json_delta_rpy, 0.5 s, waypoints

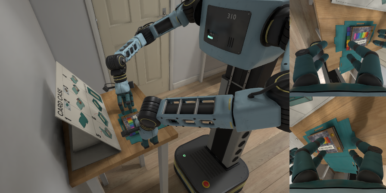R 505 -125 53, 1 33 -94, -39 -87 -31, 61, tips 19 -38 131, 19 39 131, -19 39 131, -19 -39 131. L 505 67 59, -1 -44 -90, 0 -90 44, 47, tips 18 31 131, 19 -32 131, -19 -32 131, -19 32 131. Base. Camera 647 483 572, -29 -75 -60, -91 41 -8

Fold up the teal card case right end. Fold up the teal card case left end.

{"right": {"position": {"x": 0.3, "y": -21.6, "z": -11.5}, "rotation": {"roll": 4.6, "pitch": -9.3, "yaw": 19.1}, "grip": 0.44, "thumb": {"thumb_x": 0.0, "thumb_y": 5.8, "thumb_z": 0.0}, "index": {"index_x": 0.0, "index_y": -6.2, "index_z": 0.0}, "middle": {"middle_x": 0.0, "middle_y": -6.2, "middle_z": 0.0}, "ring": {"ring_x": 0.0, "ring_y": 6.0, "ring_z": 0.0}}, "left": {"position": {"x": 3.7, "y": -33.0, "z": -18.3}, "rotation": {"roll": 0.2, "pitch": -0.5, "yaw": -0.3}, "thumb": {"thumb_x": 0.0, "thumb_y": 0.2, "thumb_z": 0.0}, "index": {"index_x": 0.0, "index_y": 0.8, "index_z": -0.1}, "middle": {"middle_x": 0.0, "middle_y": 0.1, "middle_z": 0.1}, "ring": {"ring_x": 0.0, "ring_y": -0.7, "ring_z": -0.1}}, "base": {"forward": -0.2, "left": 0.1, "turn_left": 0.0}}
